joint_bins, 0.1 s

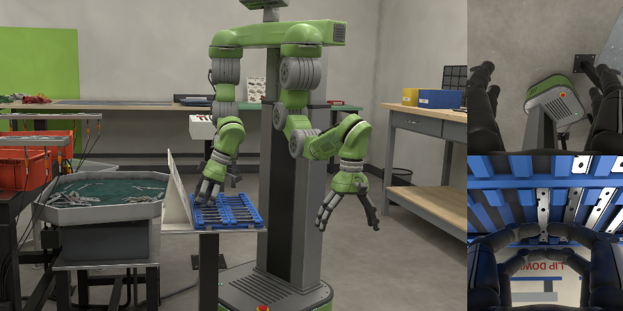R joints -54 11 23 82 98 146 106, 425 116 96, 32 -19 -93, 51 86 0, 6, tips 19 -12 131, 18 10 131, -18 7 130, -18 -6 130. L joints 64 -26 78 59 58 -145 140, 245 540 114, 0 0 -100, 83 -56 0, 126, tips 18 74 147, 18 -74 147, -18 -74 147, -18 74 147. Torso joints 534. Base. Camera 1234 1228 514, -63 -75 -18, -77 64 2

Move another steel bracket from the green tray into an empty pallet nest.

128 128 128 128 128 128 128 0 128 128 128 128 128 128 128 128 128 128 128 128 128 128 128 128 128 128 128 255 128 128 128 128 128 128 128 128 128 128 128 128 128 128 128 128
